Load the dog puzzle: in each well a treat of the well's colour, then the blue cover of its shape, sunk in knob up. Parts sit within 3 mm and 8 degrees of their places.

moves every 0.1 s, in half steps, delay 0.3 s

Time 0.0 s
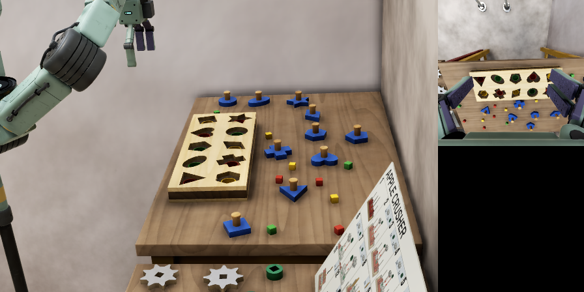C525 R445620648500600500515500599120e425595567

hold
R507494497500504500500
R514486493500510500460
R537482482500518500460
R564482469500528500460
R587486458500536500460
R596490454500540500460
R603494451500540500460
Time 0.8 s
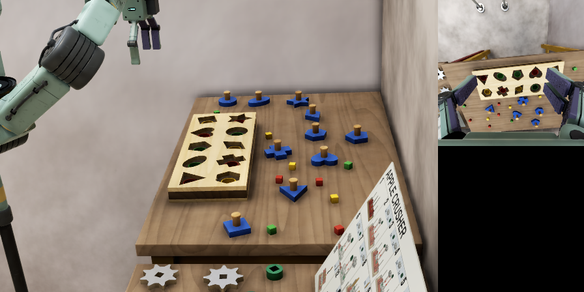C525 R450617645500600500524500597107e425594567

R605496450498540498460
R607498450498540498460
R603498451498540498461e513496525
R605504452498540498500e518500531
R605512452498540498500e523506534
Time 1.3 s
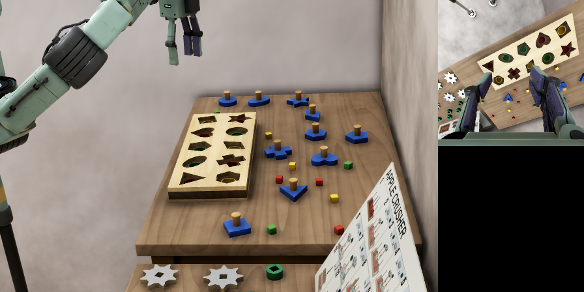C525 R475615633499600500556500583061e426594569

R603528453500540498500e529516535
R598542454500540498500e532524532
R591558459498540498500
R580572462498540498500
R569586468498540498500
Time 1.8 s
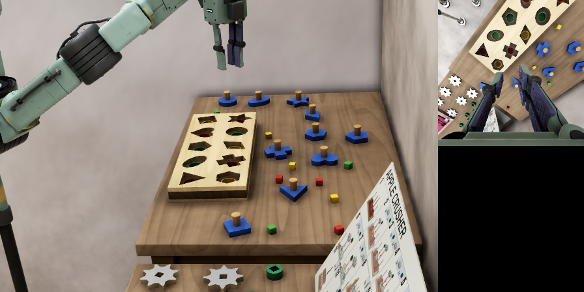C525 R501619620499600500581501559027e431596577

R557596474498540498500
R547606482498540498500
R536610485500540498500
R527610490500538498500
R521612490500540498500
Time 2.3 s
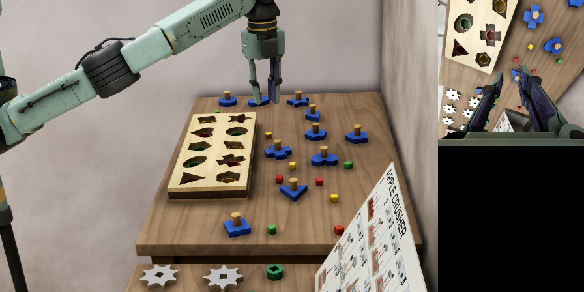C525 R519639612499600500596501526027e439605581

R513612495500540498500
R507604495500538500500
R504582499500530500500
R502556500500520500500
R500528500500510498500
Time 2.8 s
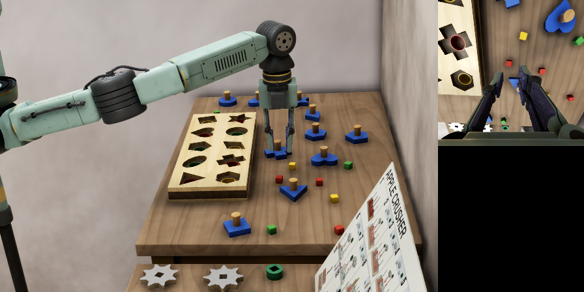C525 R525667609500600500600500492027e442618575

R500510500
hold
R500500500500500500500
hold
R496500501
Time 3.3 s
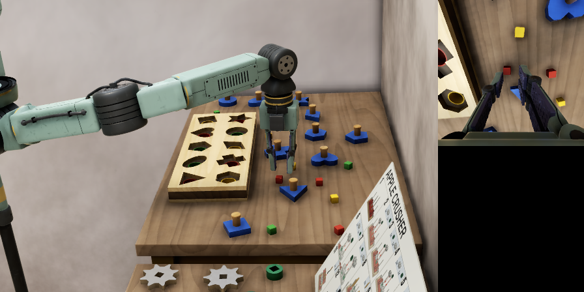C525 R525678609500600500598500479027e443624572

R491500504500502500500
R491502504
R493504503
R496506501
hold
hold
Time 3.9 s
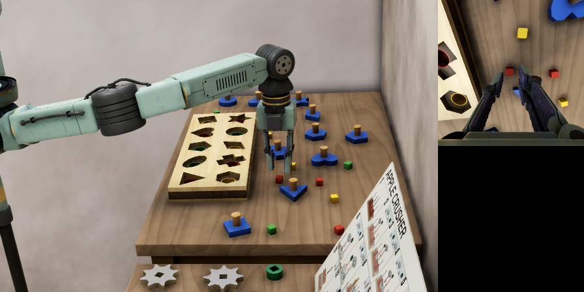C525 R524678610500600500597500478027e442623571

hold
R500508500
R500518502
R500524500
R500524500500500500494
R500518500
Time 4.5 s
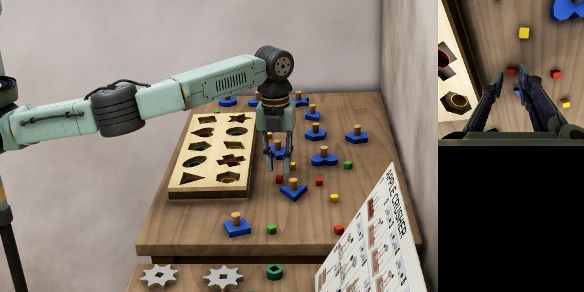C525 R523679610500600500597500478027e442624571

R500512500
hold
hold
R500498500500500500491
hold
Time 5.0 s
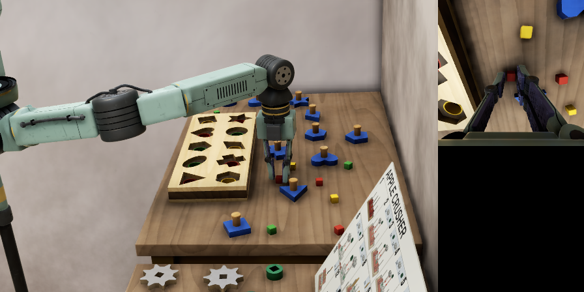C525 R523684610500600500597500478021e442626570

hold
hold
hold
R500488500500502500496
R500472502
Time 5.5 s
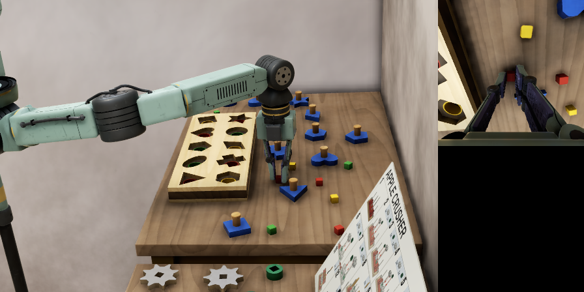C525 R523684610500600500597500478016e442626570

R498450510500510500500
R494442519500518500500
R489440541500530500500
R484450562500536502500
R480462580500540500500
R479476587500540500500
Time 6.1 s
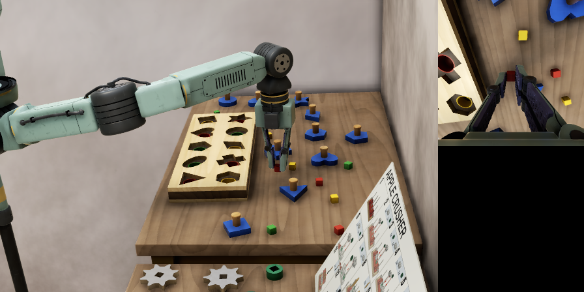C525 R523676612500600500596500471015e442622572

R476488589500540500500
R476496591500540500500
R476498591500540500500
R476500591502540500500
R476500589502540500500
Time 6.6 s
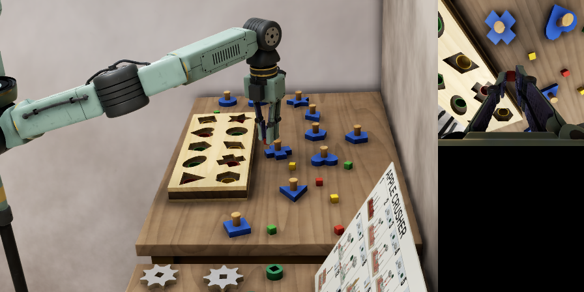C525 R518667631500600500581500441015e444616580

R476502589500540500500
R477500593500542500500
R478500589500540500500
R476500589502540500500
R476502589502540500500
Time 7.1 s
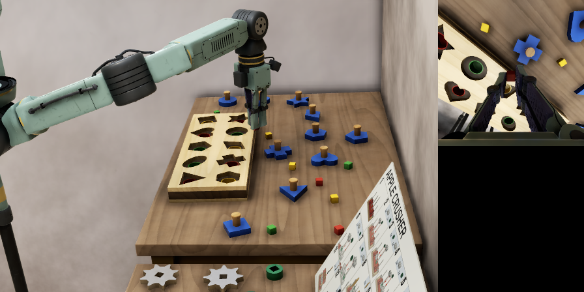C525 R511667654500600500555500416015e446614592

R476504591500540498500
R478508589500540498500
R481514578500540500500
R484520564500540500500
R489522539500532500500
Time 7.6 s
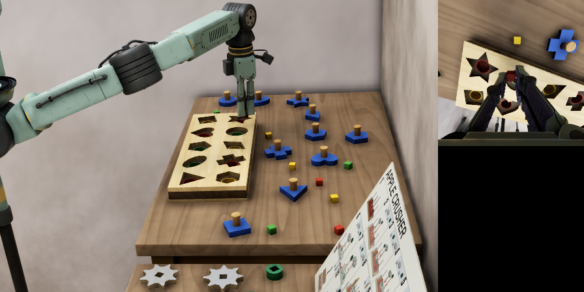C525 R506667677500600500522500402015e448614608

R496520518500522500500
R499512504500512500500
hold
hold
hold
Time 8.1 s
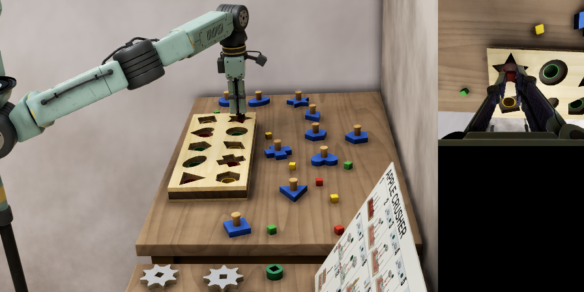C525 R502672691500600500493500400015e448615619

R500508500
R500516500
R500522500
R500520500
R500516502
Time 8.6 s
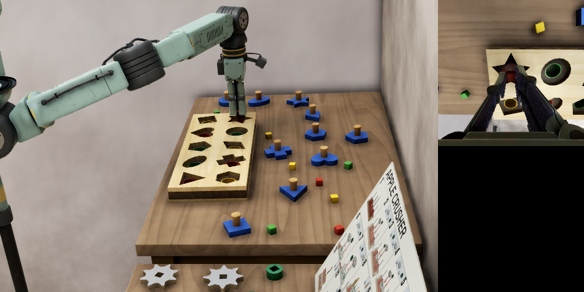C525 R502673691500600500490500400015e448616619

R500508500502500500510
R500504500502500500507
hold
R500504500
hold
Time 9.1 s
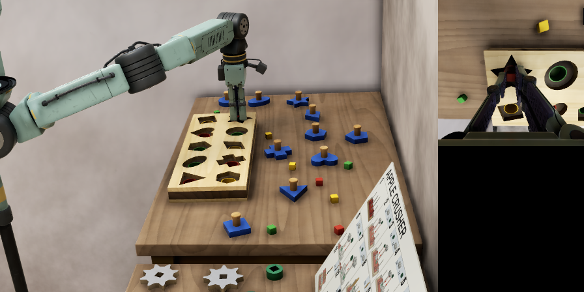C525 R502677691500600500490500400016e449618618

hold
R500494498
R505484495500498500505
R520472484500492500500
R535468471500484500500
R555478455500476500500
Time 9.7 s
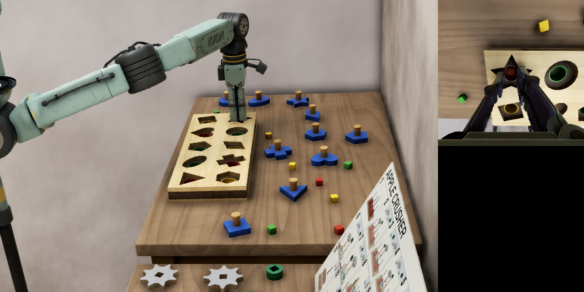C525 R502677691500600500490500400022e449618618

R568492443500468500500
R570508442500466500500
R557518453498470500500
R537524471498478498500
R517522487500484498500
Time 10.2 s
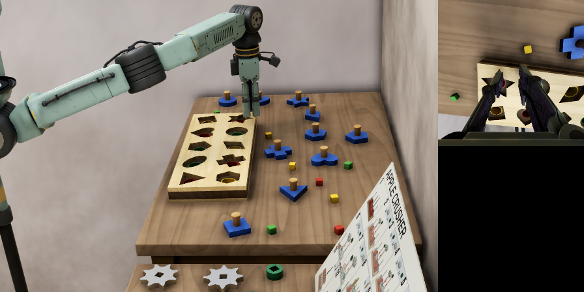C525 R513671682500600501507501400027e449618618

R507516495
R502506498
hold
hold
R500512500
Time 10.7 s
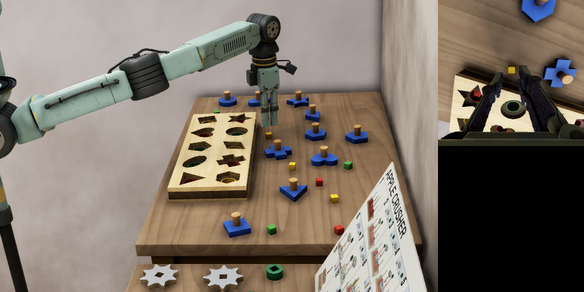C525 R521676676500600501525501403027e450623620

R500526500
R500538500
R500538500500498500494
R500528500
R500516500
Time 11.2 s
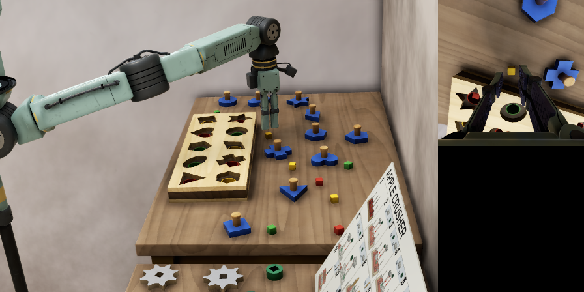C525 R521678676500600500525500403027e451624619

hold
hold
hold
R500500500500500500491
hold
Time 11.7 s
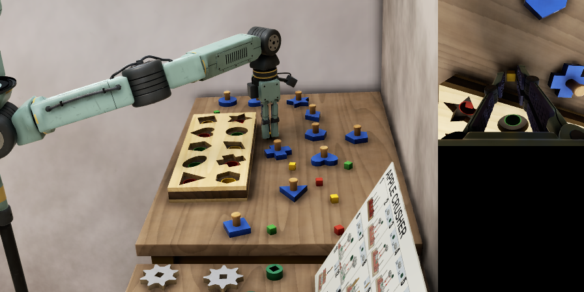C525 R521684676500600500526500403021e451626618

hold
hold
hold
hold
R500492500500500500496
R500480500
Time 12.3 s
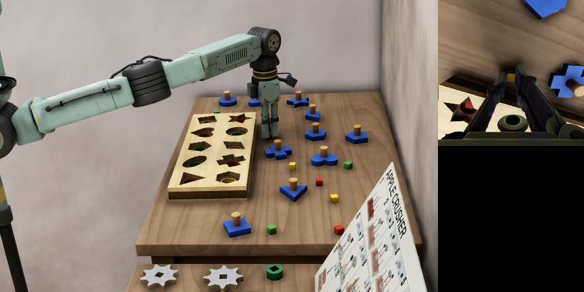C525 R521684675500600500526500403016e451626618

R500456502500502500500
R495428503500504500500
R486416507500506500500
R473424510500508500500
R457446519500514500500
R439474525500518502500
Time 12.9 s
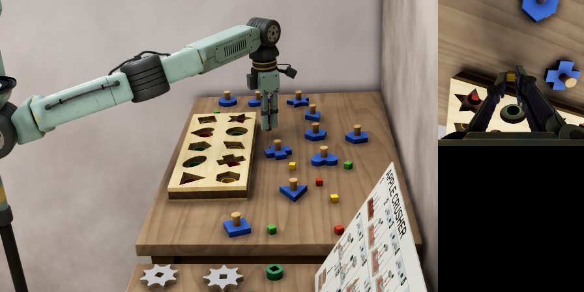C525 R521676676500600500524500403015e450623619

R421494534500520502500
R405502540500524502500
R396500545500524502500e492480470
R394502544500522502500e497490479
R403512542500520502500e503512484
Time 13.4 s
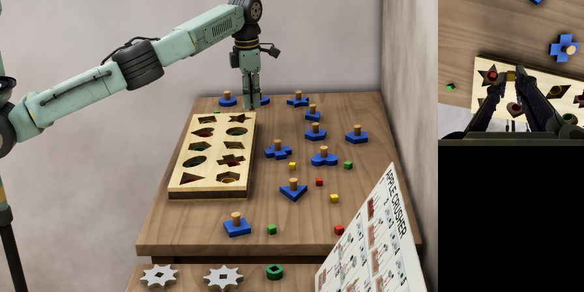C525 R509665681500600500512500401015e448614614

R418526535500516502500e508524492
R443536524502512502500e507520495
R470538514
R491526504502504500500
R498514502
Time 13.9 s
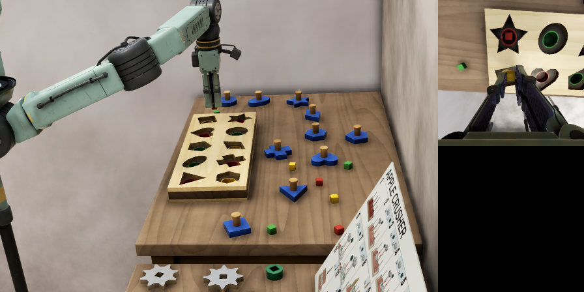C525 R484667692500600500494500400015e448613609

hold
hold
hold
R500510500
R500518500
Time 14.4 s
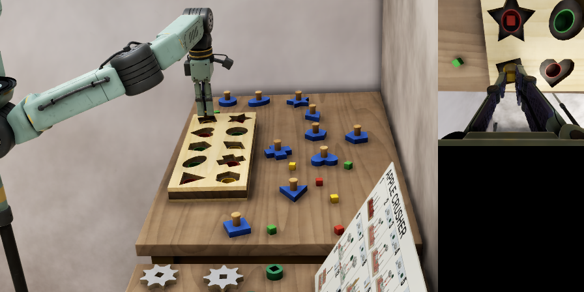C525 R480672693500600500490500401015e448615608

R500522500
R500520500
R500514500
R500508500500500500510
R500504500500500500507
hold
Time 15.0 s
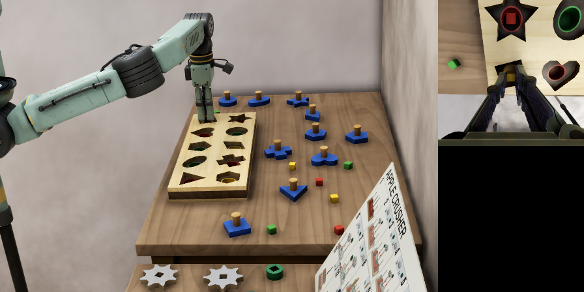C525 R480676693500600500490500401015e449616608

hold
hold
hold
R498498483485500501540
R496492464471500504540
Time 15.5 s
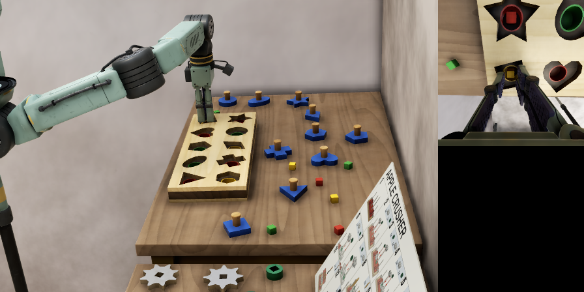C525 R480677693500600500490500401022e449617608

R493488456462500504540
R493488459465500502537
R493504474475500501500
R498522489
R500528498498500502500
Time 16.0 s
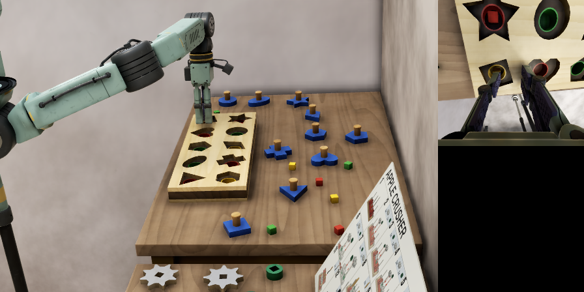C525 R479675687498598482490481402041e448614613

R500520500
R502508500
R505508497
R505506495
R508506493
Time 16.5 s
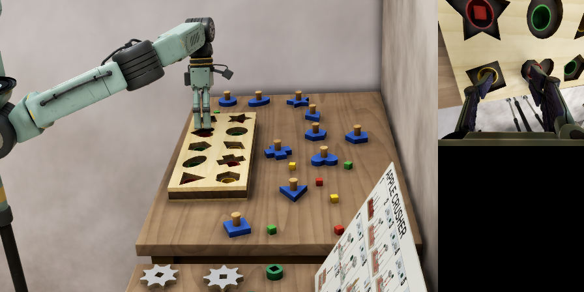C525 R478679685498597474490474404065e448615616

R505502495
R505496497
R502482498
R502472502502500498461
R500476518515500497500
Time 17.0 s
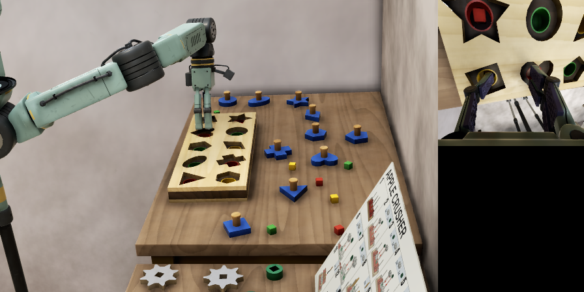C525 R479679684497597475491474404065e448615615

R500488535527500498500
R503496544535500498500
R503496544533500497500
R502496529523500497500
hold
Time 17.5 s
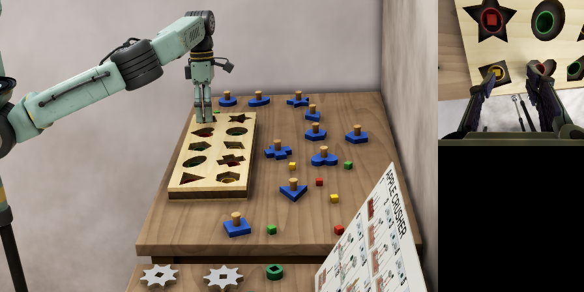C525 R480674688499599486490486401050e448614613

hold
hold
R502500511500496500500
R505500524500490500500
R510500549500480500500
R514500569500472500500
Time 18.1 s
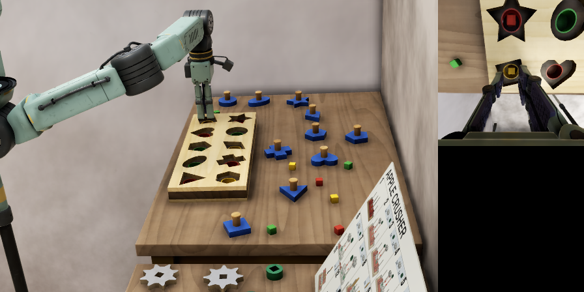C525 R480674693500600500490500400027e449615609

R517500588500468500500
R520504595500466500500
R518512594500466500500
R514518577500468498500
R510522549500476498500
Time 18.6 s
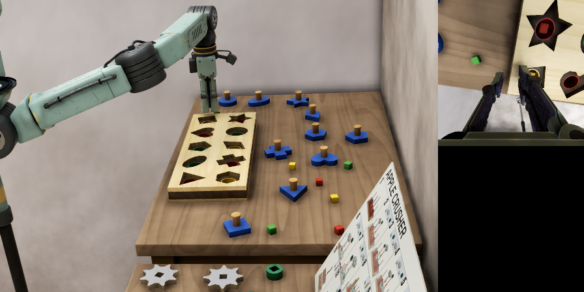C525 R483674707500600500508500400027e449618623

R507522524502484498500
R505516507
R502506502
hold
hold
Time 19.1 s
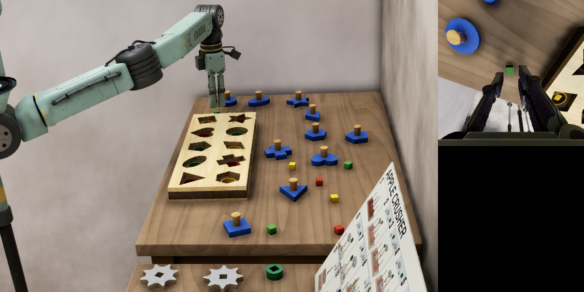C525 R486678723499600499532500405027e445624644

hold
R500508500500502500500
R500518500
R500526500500502500500
R500526502500502500494
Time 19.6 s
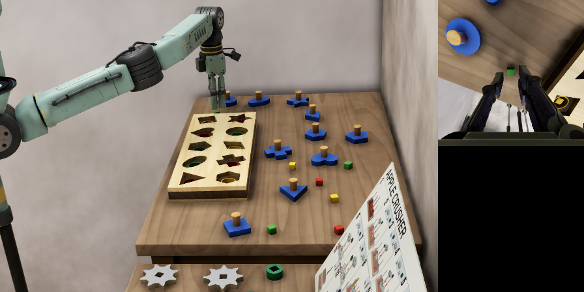C525 R486679724500600500533500406027e445625643

R500518502
R500510500
R500504500
hold
R500500500500500500492
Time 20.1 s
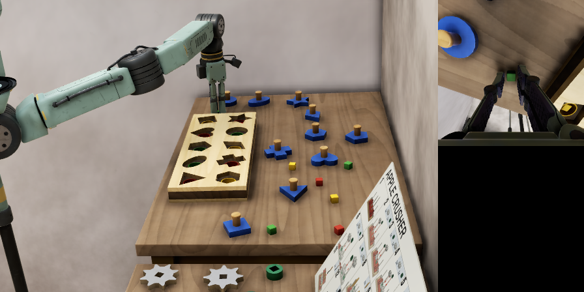C525 R486684724500600500531500405021e445627643

hold
hold
hold
R500498500
R500488500500500500496
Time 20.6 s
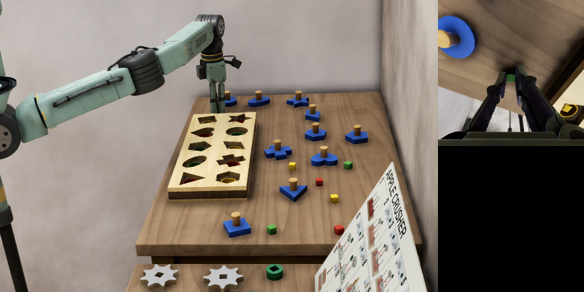C525 R486684724500600500531500405016e446627643

R500474498
R503450488500502500500
R506434475500506500500
R514434448500510500500
R522446421500514500500
R526466401500518500500
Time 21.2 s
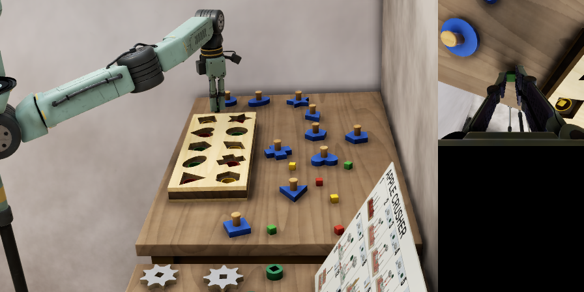C525 R486679723500600500531500405015e445625642

R527480395500522502500
R528492393498526502500
R528498393500528502500
R526502391500528500500
R528506393500526500500
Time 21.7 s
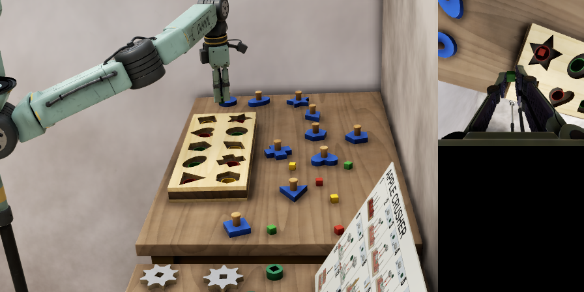C525 R491667703501600501518500402015e448617624

R526514401498520502500
R521520415498516502500
R514524444500510500500
R506522471500506500500
R502514492
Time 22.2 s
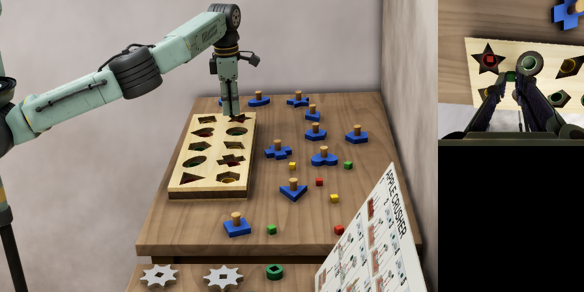C525 R498668677500600500496500400015e448615601

R500506498
hold
hold
R500508500
R502516500
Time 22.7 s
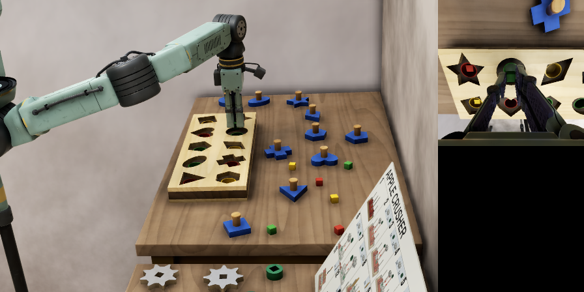C525 R500673669500600500490500400015e448617595

R502522500
R500522500
R500516500
R500508500500500500510
R500502500500500500507
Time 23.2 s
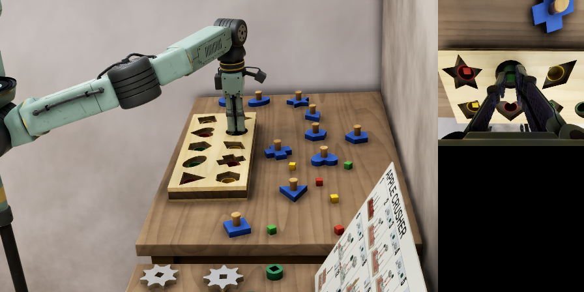C525 R500676669500600500490500400015e448618595

hold
hold
hold
hold
R500492498
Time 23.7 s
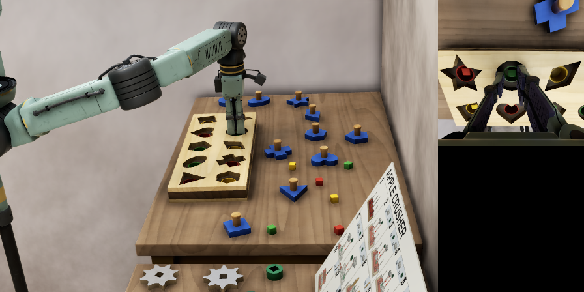C525 R500677669500600500491500400022e448619595

R501476494500500500505
R505452485
R510438472
R522444447
R531458423
R537476406
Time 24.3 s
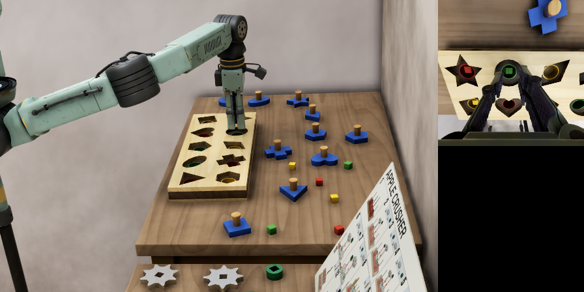C525 R501671667500600500491500400027e448617594

R540490404
R537498408
R532502419
R524500440
R516500463
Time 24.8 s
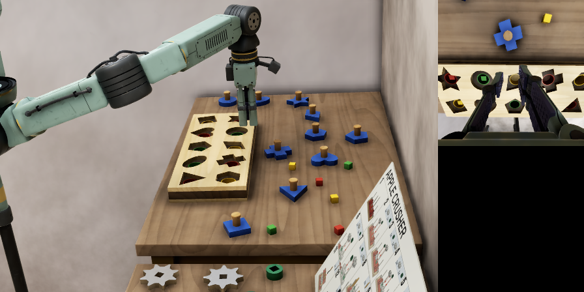C525 R509663646500600501491501400027e444613585

R508500483
hold
hold
R500500500
B501500500
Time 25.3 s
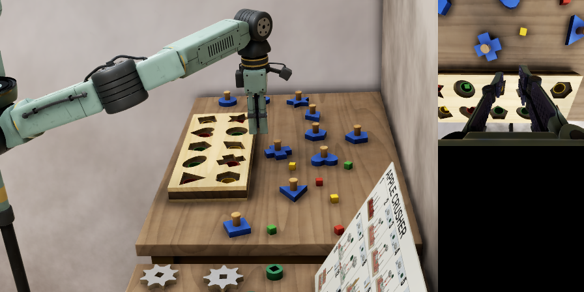C525 R514663635500600500491500400027e443614580

B507503500
B519509500
B533516500
B546522500
B554525501
B557527501
B555526500
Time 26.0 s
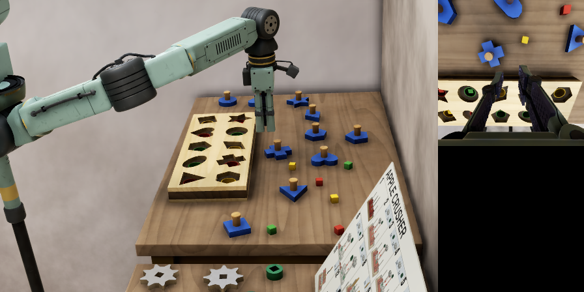C525 R520663637501600500491500400027e450614582

B550524500
B540519500
B528513500
B514506500
hold
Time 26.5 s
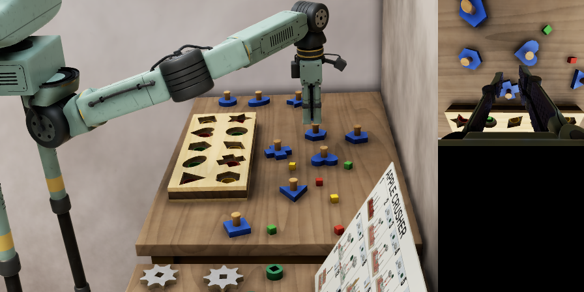C525 R550663646500600500491500400027e479614591

hold
hold
hold
hold
hold
